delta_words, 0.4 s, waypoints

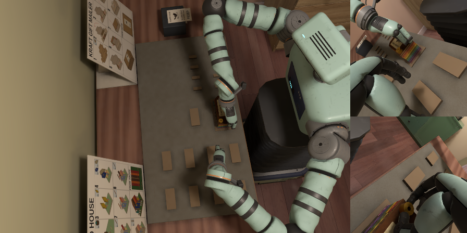R 170 1178 425, -2 99 10, 21 11 -97, 6, tips 14 26 90, 15 52 91, 6 37 57. L 112 1134 241, 0 100 0, -9 0 -100, 71, tips 13 2 104, 18 -81 105, 3 -81 105. Base. Camera 1248, -4 93 35, 100 5 0

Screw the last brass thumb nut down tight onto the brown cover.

R right 1 away 2 cw 46 close 6t501505498i501494498m500500497 L right 0 open 1t500500500i500500500m500500500 B500500500
